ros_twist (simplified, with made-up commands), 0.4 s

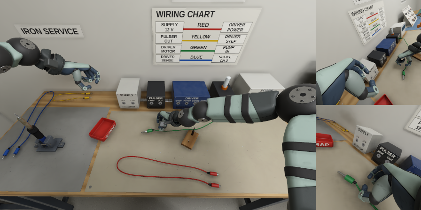R 529 -1 29, -10 42 -90, 97 23 0, 11, tips 14 23 90, 15 56 91, 5 37 63, -9 34 55. L 541 236 258, -19 -40 -90, -90 43 -1, 12, tips 14 -22 91, 14 -56 92, 6 -37 63, -8 -34 56. Base. Head 0 45. Camera 136 1 569, 70 0 -71, 0 -100 0

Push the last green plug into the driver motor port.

right_twist: {linear: {x: -0.027, y: 0.079, z: -0.049}, angular: {x: 0.02, y: 0.02, z: 0.11}}
right_gripper: {position: 0.011}
right_thumb: {thumb_x: 0.000, thumb_y: 0.000, thumb_z: 0.000}
right_index: {index_x: 0.000, index_y: 0.000, index_z: 0.000}
right_middle: {middle_x: 0.000, middle_y: 0.000, middle_z: 0.000}
right_ring: {ring_x: 0.000, ring_y: 0.000, ring_z: 0.000}
left_twist: {linear: {x: 0.000, y: 0.000, z: 0.000}, angular: {x: 0.00, y: 0.00, z: 0.00}}
left_gripper: {position: 0.012}
left_thumb: {thumb_x: 0.000, thumb_y: 0.000, thumb_z: 0.000}
left_index: {index_x: 0.000, index_y: 0.000, index_z: 0.000}
left_middle: {middle_x: 0.000, middle_y: 0.000, middle_z: 0.000}
left_ring: {ring_x: 0.000, ring_y: 0.000, ring_z: 0.000}
cmd_vel: {linear: {x: 0.000, y: 0.000}, angular: {z: 0.000}}
head: {pan: 0.00, tilt: 0.00}
